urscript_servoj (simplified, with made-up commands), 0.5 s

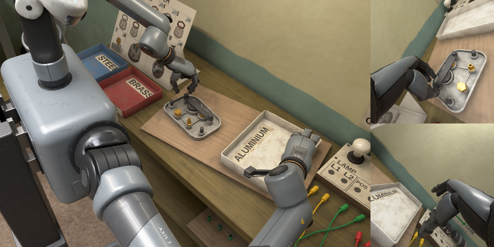R joints -16 85 -2 113 -56 10 128, 540 -288 196, 49 19 -85, 73 45 52, 96, tips 17 -13 122, 29 106 123, 6 107 125, -18 107 121. L joints 100 84 -118 118 -113 29 -134, 493 189 99, -1 2 -100, -92 38 2, 28, tips 17 -25 124, 26 -69 125, 6 -69 125, -13 -40 67. Torso joints 766. Camera -61 -655 969, 39 58 -72, 84 -54 2
right: servoj([-0.2867, 1.4877, -0.0337, 1.9784, -0.9779, 0.1782, 2.2300])
right: rq_move(0)
right: set_thumb([0.017, -0.013, 0.122])
right: set_index([0.029, 0.106, 0.123])
right: set_middle([0.006, 0.107, 0.125])
right: set_ring([-0.018, 0.107, 0.121])
left: servoj([1.7514, 1.4620, -2.0569, 2.0614, -1.9776, 0.5084, -2.3315])
left: rq_move(180)
left: set_thumb([0.017, -0.025, 0.124])
left: set_index([0.026, -0.069, 0.125])
left: set_middle([0.006, -0.069, 0.125])
left: set_ring([-0.013, -0.040, 0.067])
set_torso([0.766])

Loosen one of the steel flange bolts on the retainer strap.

right: servoj([-0.2849, 1.4879, -0.0366, 1.9778, -0.9785, 0.1774, 2.2300])
right: set_index([0.029, 0.106, 0.124])
left: servoj([1.7650, 1.4533, -2.1646, 1.9709, -1.6924, 0.3330, -2.7623])
left: rq_move(178)
left: set_thumb([0.017, -0.024, 0.124])
left: set_index([0.026, -0.070, 0.125])
left: set_middle([0.006, -0.069, 0.124])
